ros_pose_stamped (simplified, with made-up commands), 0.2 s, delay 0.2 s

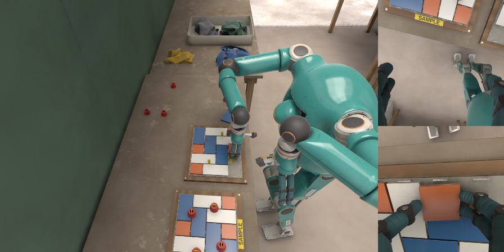R 365 14 47, 0 -12 -99, 19 97 -12, 50, tips 0 -35 145, 12 32 146, -12 33 146. L 322 346 284, 0 0 -100, 0 -100 0, 126, tips 0 75 145, 12 -74 147, -12 -74 147. Base. Camera 600 754 995, -3 -69 -72, -99 9 -5
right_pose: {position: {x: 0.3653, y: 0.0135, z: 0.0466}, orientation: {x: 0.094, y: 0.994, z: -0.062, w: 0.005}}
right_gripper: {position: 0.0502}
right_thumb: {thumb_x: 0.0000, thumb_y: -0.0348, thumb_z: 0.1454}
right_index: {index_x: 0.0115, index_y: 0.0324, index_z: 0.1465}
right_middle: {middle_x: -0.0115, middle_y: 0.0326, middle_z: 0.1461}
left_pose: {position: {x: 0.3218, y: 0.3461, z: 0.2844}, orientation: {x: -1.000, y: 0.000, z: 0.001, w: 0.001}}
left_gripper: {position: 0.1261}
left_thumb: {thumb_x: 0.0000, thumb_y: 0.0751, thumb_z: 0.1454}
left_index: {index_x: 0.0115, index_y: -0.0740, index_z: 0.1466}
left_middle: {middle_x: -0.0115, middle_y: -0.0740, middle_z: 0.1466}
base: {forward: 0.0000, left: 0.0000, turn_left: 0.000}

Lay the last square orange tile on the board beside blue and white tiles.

right_pose: {position: {x: 0.3652, y: 0.0128, z: 0.0373}, orientation: {x: 0.093, y: 0.994, z: -0.061, w: 0.003}}
right_gripper: {position: 0.0352}
right_thumb: {thumb_x: 0.0000, thumb_y: -0.0260, thumb_z: 0.1440}
right_index: {index_x: 0.0115, index_y: 0.0256, index_z: 0.1454}
right_middle: {middle_x: -0.0115, middle_y: 0.0259, middle_z: 0.1452}
